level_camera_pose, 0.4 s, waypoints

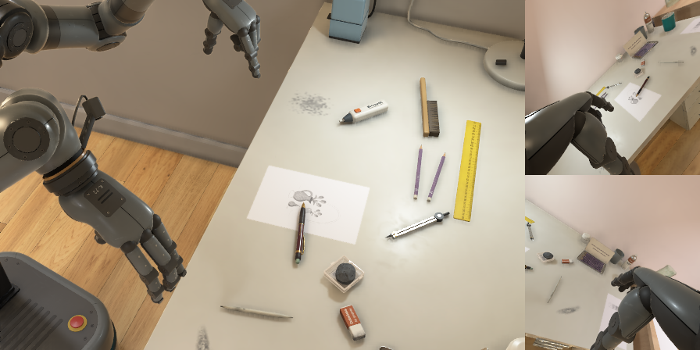R -159 686 506, 0 100 0, 85 0 -53, 96, tips 17 -13 122, 29 106 124, 6 107 125, -18 107 121. L -50 749 1016, 0 100 0, -85 0 53, 71, tips 17 13 122, 29 -105 124, 6 -44 80, -13 -39 72. Camera 959, 0 73 69, 100 -1 0
R460672377500600500585500447096t500500500i500500500m500500500r500500500 L487687504500600500415500553071t500500500i500500500m500500500r500500500

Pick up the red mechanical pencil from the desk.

L488688502500600500414500551054t500489502i498517500m500500495r500499494
